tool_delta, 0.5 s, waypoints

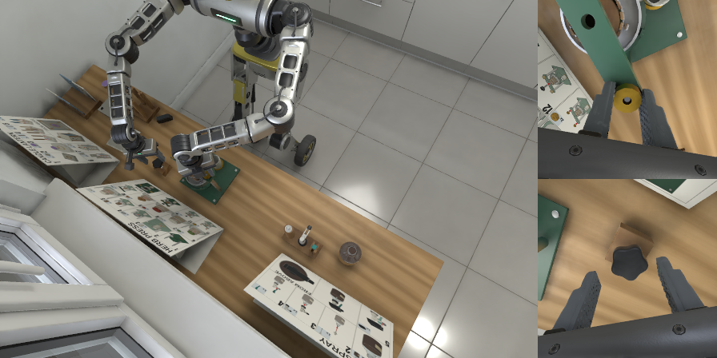R -593 1031 493, 1 100 0, -99 1 -10, 60. L -346 950 387, 0 100 0, 95 0 30, 26. Base. Camera 1128, -12 93 35, 99 13 0

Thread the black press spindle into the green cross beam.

R500500500 L499501500499500625490 B500500500
